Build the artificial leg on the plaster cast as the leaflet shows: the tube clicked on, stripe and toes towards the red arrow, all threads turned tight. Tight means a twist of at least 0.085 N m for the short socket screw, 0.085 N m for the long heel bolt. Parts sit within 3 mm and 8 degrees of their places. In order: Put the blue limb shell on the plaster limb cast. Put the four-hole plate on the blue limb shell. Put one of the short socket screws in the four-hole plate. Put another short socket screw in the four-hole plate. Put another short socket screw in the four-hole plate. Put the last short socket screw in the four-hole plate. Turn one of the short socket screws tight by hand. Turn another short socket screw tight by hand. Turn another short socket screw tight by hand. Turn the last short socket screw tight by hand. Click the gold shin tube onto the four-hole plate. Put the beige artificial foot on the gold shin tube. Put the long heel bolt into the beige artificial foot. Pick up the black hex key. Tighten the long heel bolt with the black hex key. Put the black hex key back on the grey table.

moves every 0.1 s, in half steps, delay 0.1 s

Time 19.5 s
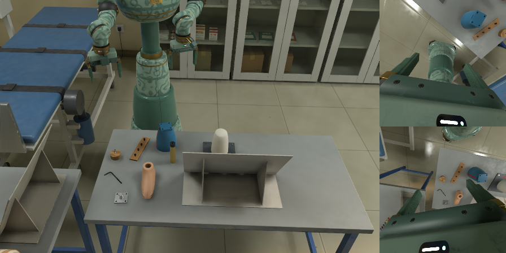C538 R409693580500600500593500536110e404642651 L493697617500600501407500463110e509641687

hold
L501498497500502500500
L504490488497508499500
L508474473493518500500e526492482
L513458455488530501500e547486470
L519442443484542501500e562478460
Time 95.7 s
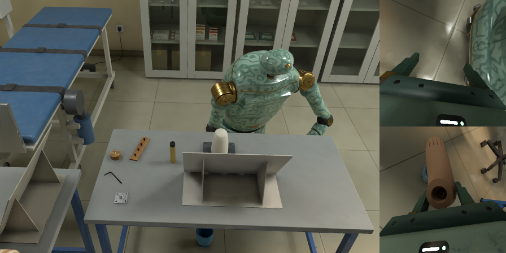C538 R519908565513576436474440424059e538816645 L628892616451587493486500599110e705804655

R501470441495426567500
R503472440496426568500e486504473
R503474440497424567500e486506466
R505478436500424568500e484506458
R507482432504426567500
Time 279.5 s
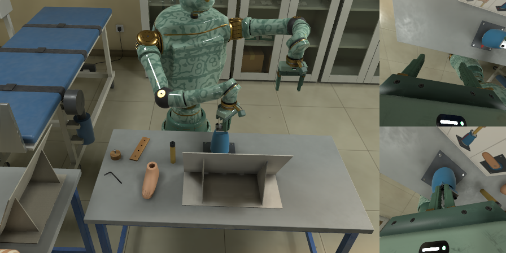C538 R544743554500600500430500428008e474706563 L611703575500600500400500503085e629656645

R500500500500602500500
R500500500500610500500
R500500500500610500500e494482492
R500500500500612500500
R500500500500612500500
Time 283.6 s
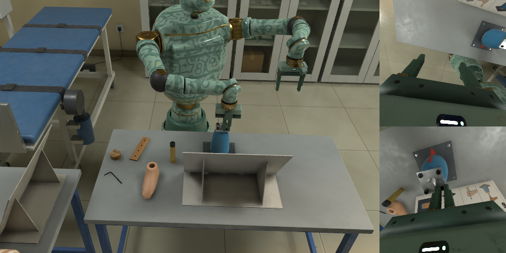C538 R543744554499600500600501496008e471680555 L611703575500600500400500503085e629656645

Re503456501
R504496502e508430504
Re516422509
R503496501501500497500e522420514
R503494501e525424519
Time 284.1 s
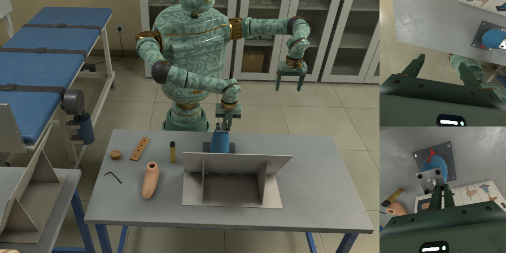C538 R543744554499600500600501496008e474668556 L611703575500600500400500503085e629656645

R504494502e529432524
Re535436530
R506494501e538436535
R506494501499500498500e539448536
Re521466524
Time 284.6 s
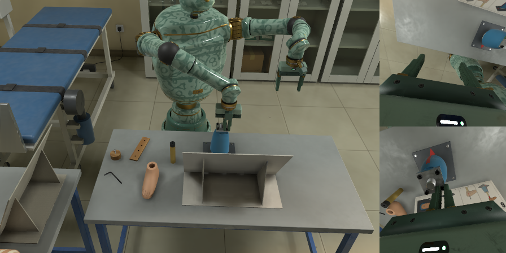C538 R543744554500600500600500496008e481651563 L611703575500600500400500503085e629656645

hold
hold
hold
hold
R504496502499500498510
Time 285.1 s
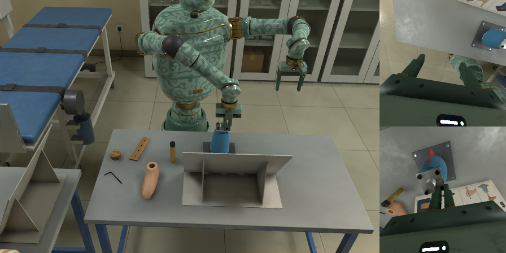C538 R543744554499600500600501496008e484647566 L611703575500600500400500503085e629656645

R504496502499500498507
hold
hold
R500494500
R500484500e489500495
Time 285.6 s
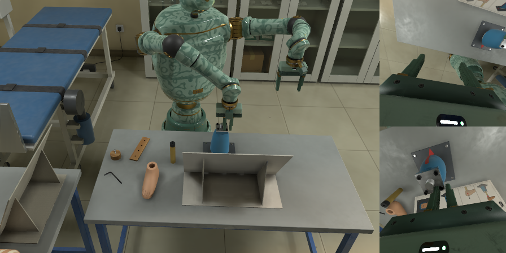C538 R544743554500600500600500496015e484646566 L611703575500600500400500503085e629656645

R498470501500490500500e479498490
R497462502500474500500e468508481
R496460501500452500503e459522472
R493472500499428503500e464538471
R493480497499410503500e468532478
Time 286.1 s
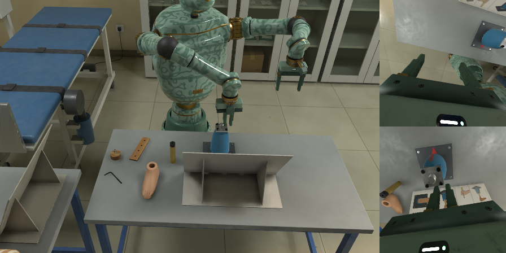C538 R543736555500600500599500514017e478648562 L611703575500600500400500503085e629656645

R492488498498400501500e479528483
R491490501498398501500
R491490501498398501500
R492494498498398501500
R492496498498398501500
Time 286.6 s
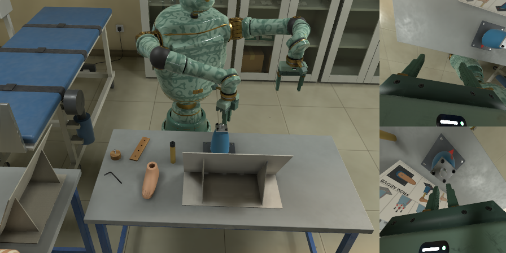C538 R542732554500600500552500585018e472656558 L611703575500600500400500503085e629656645

R491496501498398501500
R491496501498398501500
R490498500498396501500
R491498501498396501500
R491498501498398501500
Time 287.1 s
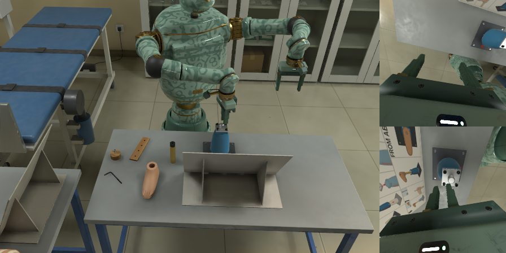C538 R540731553500600500463500593018e467664555 L611703575500600500400500503085e629656645

R491500501498398501500
R491500501498398501500e495524496
R491500501498398501500e493522497
R492500503498398501500
R491502504498400501500
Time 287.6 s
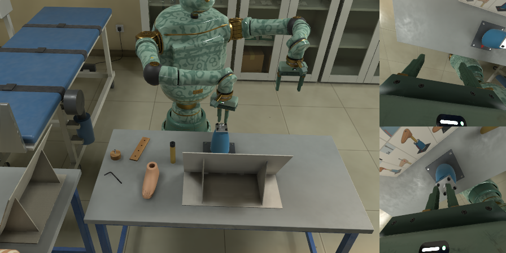C538 R538731553500600500403500526018e465671554 L611703575500600500400500503085e629656645

R491504504500400500500
R492504503500398500500
R492506503498398501500
R491506504498398501500
R491508504500398500500
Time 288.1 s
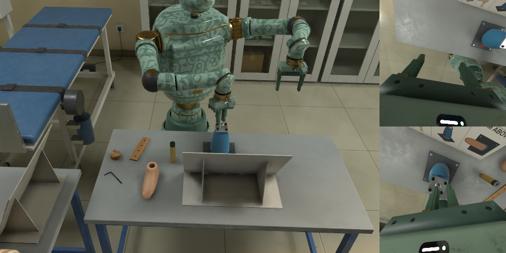C538 R536732554500600500421500439018e463680553 L611703575500600500400500503085e629656645

R491508504500398500500
R492510503498400501500
R493512504498404501500
R495512503500420500500
R497510502500442500500
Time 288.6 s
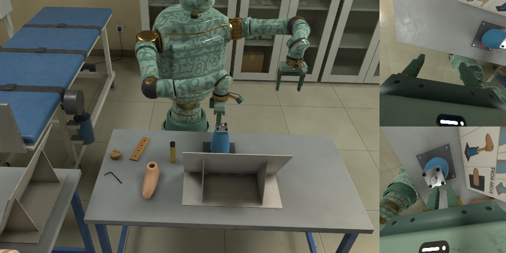C538 R534734555500600500499500400018e462689554 L611703575500600500400500503085e629656645

R498506501500466500500
hold
hold
hold
R500512500
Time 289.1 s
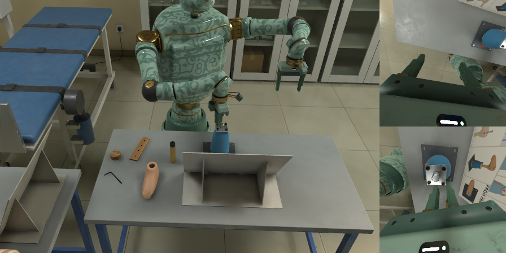C538 R534736555500600500528500404018e462692555 L611703575500600500400500503085e629656645

R500526500
R500532500
R500528500
R500516500
R501506502500500500482
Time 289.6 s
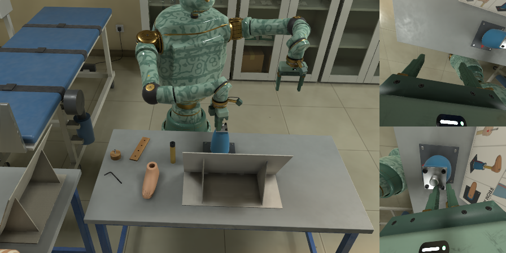C538 R534742555500600500527500404018e462696556 L611703575500600500400500503085e629656645

hold
hold
hold
R498500501500504500500
R498498501500532500500
R500498500500564500500
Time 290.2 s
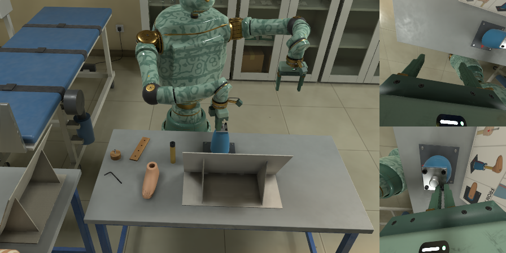C538 R534742555500600500527500404008e462697557 L611703575500600500400500503085e629656645

R500498500500594500500
R500498500500614500500
R500498500500622500500
R500498500500624500500
R500498500500624500500e498476494
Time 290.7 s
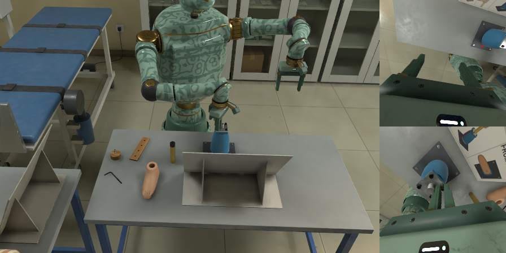C538 R534743555500600500446500416008e461691555 L611703575500600500400500503085e629656645

R500498500499624498500
R501498502499622498500
R501498502502624499500
R501498502502624499500
R501498502502624499500
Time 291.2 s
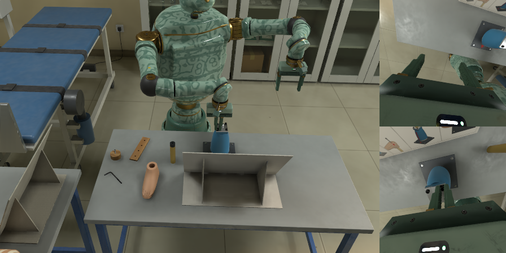C538 R534743555500600500401500512008e461683553 L611703575500600500400500503085e629656645

R501496502502622499500
R501496502502622499500
R502496499500624500500
R500498500500624500500
R501498502501624497500
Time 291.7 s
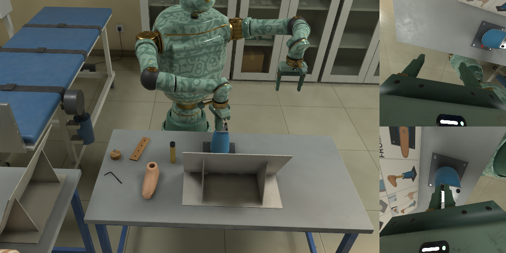C538 R534743555500600500467500594008e462675553 L611703575500600500400500503085e629656645

R501496502501624497500
R501496502502624499500
R503496501502622499500
R503496501502622499500
R503496501501622497500
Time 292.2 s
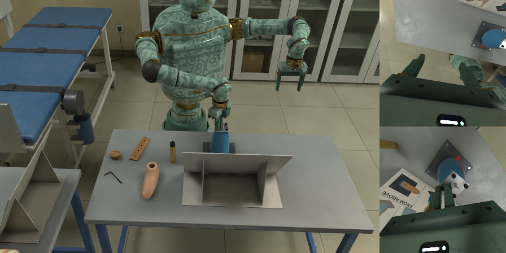C538 R534743555499600500570501571008e464667554 L611703575500600500400500503085e629656645

R503496501501624497500
R503496501502624496500
R503496501502624496500
R503496501501620497500
R504496502501606497500
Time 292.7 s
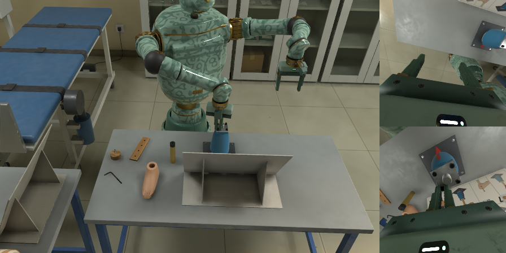C538 R534743555500600500595501468008e467658556 L611703575500600500400500503085e629656645

R504496502501586497510
R504496502501550497509
R502494499
R498482501500490500500
R498468501500470500500
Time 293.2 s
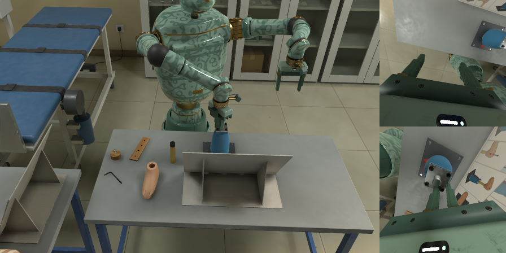C538 R534742555500600500559500419017e470652558 L611703575500600500400500503085e629656645

R499468503500434500500
R498476501498402501500
R497488499498386501500
R498496501498384501500
R498500501498382501500
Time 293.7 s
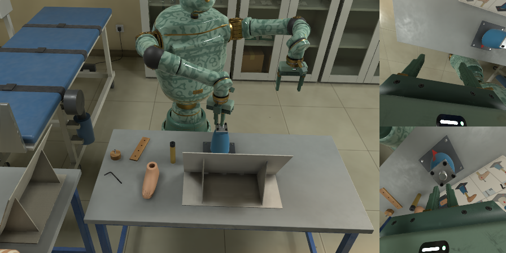C538 R534736555500600500596500471017e465655556 L611703575500600500400500503085e629656645

R498500501498382501500
R498500501498382501500
R498500501498382501500
R498500501498382501500
R498500501498382501500
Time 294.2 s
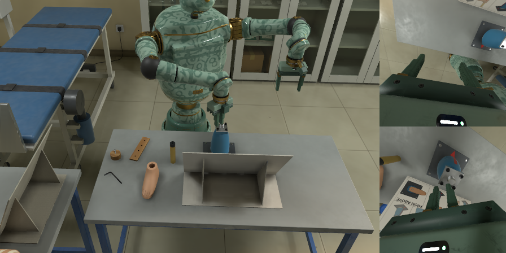C538 R534736555500600500572500570017e462665554 L611703575500600500400500503085e629656645

R498500501498382501500
R500500500498382501500
R500500500498382501500
R498502501498380501500
R497502502498380501500
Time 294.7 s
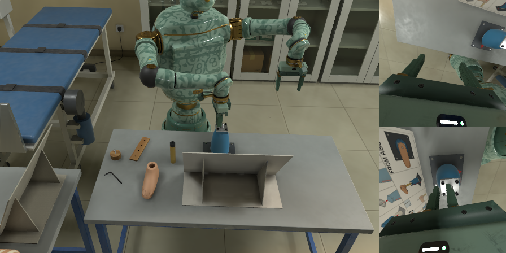C538 R534736555500600500474500597017e461674553 L611703575500600500400500503085e629656645

R498500501498382501500
R500498500500382500500
R501500502500382500500
R499500503499382498500
R499500503497382499500
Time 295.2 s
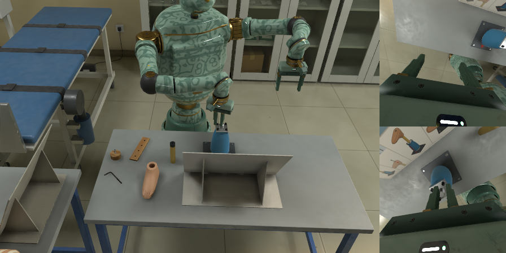C538 R534736554500600501403500523017e461682553 L611703575500600500400500503085e629656645

R498500501498382501500
R498500501498382501500
R498500501500382500500
R499500503500382500500
R499500503500382500500
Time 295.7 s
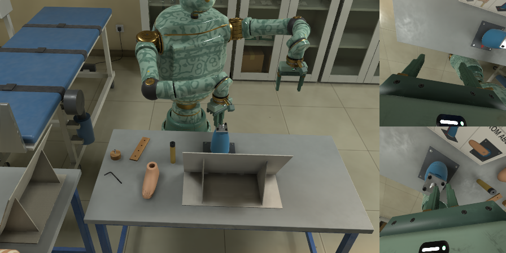C538 R534736555500600500433500426017e462690555 L611703575500600500400500503085e629656645

R498500501500384500500
R498500501500398500500
R498500501500420500500
R501500502500454500500
R500500500498482501500
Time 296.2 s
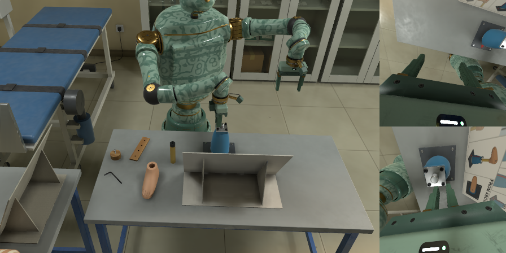C538 R534736555500600501520501402017e463697557 L611703575500600500400500503085e629656645

hold
R498498501
R498500501
R500510500
R500522500
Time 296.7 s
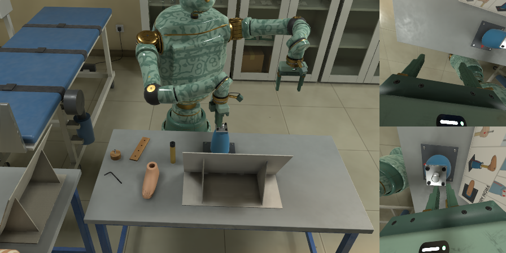C538 R534736555499600500528500404017e463698557 L611703575500600500400500503085e629656645

R500530500
R500528500e499530513
R499518503
R499506503499500498483
hold
